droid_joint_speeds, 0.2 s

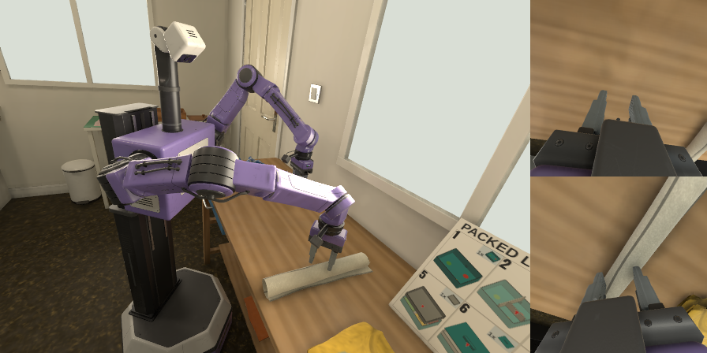R joints 114 13 46 68 -28 -80 -18, 605 -118 834, 0 0 -100, 98 -21 0, 46. L joints 155 14 16 107 -7 -63 79, 483 205 912, 0 0 -100, 61 -79 0, 38. Torso joints 636. Base. Camera 530 -695 1357, -19 88 -43, 97 25 9

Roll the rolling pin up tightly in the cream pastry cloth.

[-0.17, 0.03, -0.01, -0.45, 0.09, -0.18, -0.30, 0.51, 0.00, 0.00, 0.00, 0.00, 0.00, 0.00, 0.00, 0.59, 0.000, 0.000, 0.000, 0.00]
